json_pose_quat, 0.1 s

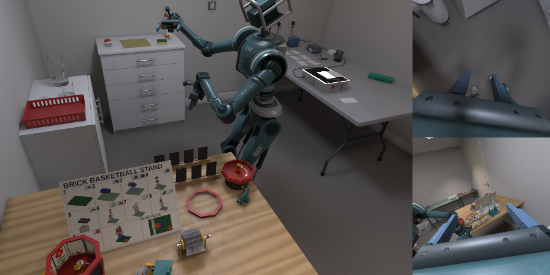R 542 -255 1313, 21 97 -7, 98 -22 -5, 110. L 414 7 933, 25 -17 -95, -50 -87 2, 44. Base. Camera 559 1555 1789, -12 -81 -57, -99 13 3
{"right": {"position": [0.542, -0.255, 1.313], "rotation": [0.440, -0.580, -0.445, -0.522], "gripper": 0.110}, "left": {"position": [0.414, 0.007, 0.933], "rotation": [0.048, 0.955, -0.255, 0.145], "gripper": 0.044}, "base": [0.000, 0.000, 0.000]}

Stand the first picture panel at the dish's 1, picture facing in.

{"right": {"position": [0.542, -0.254, 1.313]}, "left": {"position": [0.415, 0.007, 0.933]}, "base": [0.029, -0.025, 0.100]}
